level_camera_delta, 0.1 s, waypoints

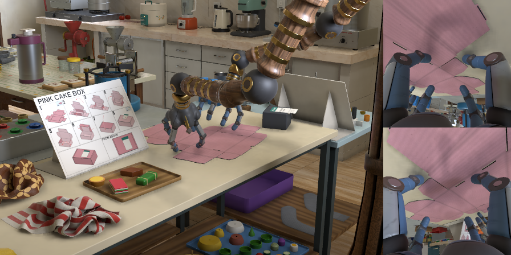R 110 682 2353, -37 89 -26, -38 -40 -83, 154, tips 0 -86 179, 88 0 179, 0 88 179, -88 0 179. L -28 691 2118, 3 89 46, -53 40 -75, 108, tips 0 63 178, 65 0 179, 0 -65 179, -65 0 179. Base. Camera 734, 0 29 96, 100 0 0

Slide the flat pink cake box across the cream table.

R500503498499500501506t500494500i500500500m500500499r500500500 L503502500500501499505t500505501i500500500m500501500r501500500 B500500500
